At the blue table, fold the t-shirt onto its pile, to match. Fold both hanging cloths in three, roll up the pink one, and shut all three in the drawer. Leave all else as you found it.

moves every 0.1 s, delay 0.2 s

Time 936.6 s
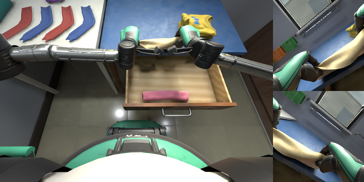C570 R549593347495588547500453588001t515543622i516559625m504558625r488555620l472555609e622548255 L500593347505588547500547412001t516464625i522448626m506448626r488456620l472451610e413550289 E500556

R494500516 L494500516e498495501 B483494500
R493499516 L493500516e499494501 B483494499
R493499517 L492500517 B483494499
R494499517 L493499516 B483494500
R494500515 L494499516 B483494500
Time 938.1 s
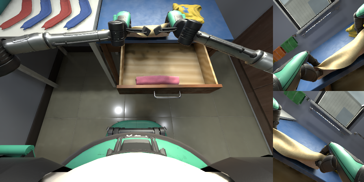C569 R539593371495588547500453588001t515543622i516559625m504558625r488555620l472555609e609555272 L491594371505588547500547412001t516464625i522448626m506448626r488456620l472451610e412547289 E500556

R497499508 L496500507 B493497500
R498500507 L498500507 B493497500
R498500505 L498499505 B495498500
R498500503 L499499503 B496498500
R498499502 L498499502 B497499500
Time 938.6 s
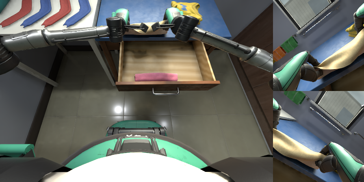C569 R538593375495588547499453588001t514543622i516559625m504558625r488555620l472555609e606556275 L489593375505588547500547412001t516464625i522448626m506448626r488456620l472451610e412546290 E500556

hold
hold
hold
hold
R500493500 L500493500
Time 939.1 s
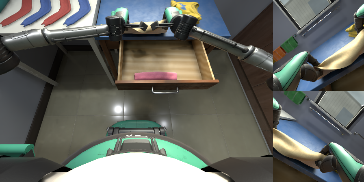C569 R537593376495588547500453588001t514543622i516559625m504558625r488555620l472555609e605556276 L488593376505588547500547412001t516464625i522448626m506448626r488456620l472451610e412546290 E500556

R500486499 L500486499
R500481499 L500481499
R500483499499500500500 L500483499499500500500
R500483500 L500484500
R500485500499500500500 L500485500499500500500
